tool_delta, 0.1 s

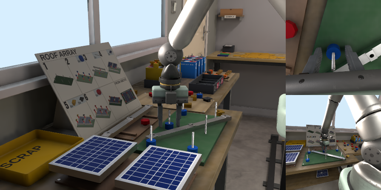R 84 346 946, 0 100 0, 100 0 2, 46. Base. Camera 1197, 0 26 97, 100 1 0

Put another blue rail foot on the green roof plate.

R500500496500500500500
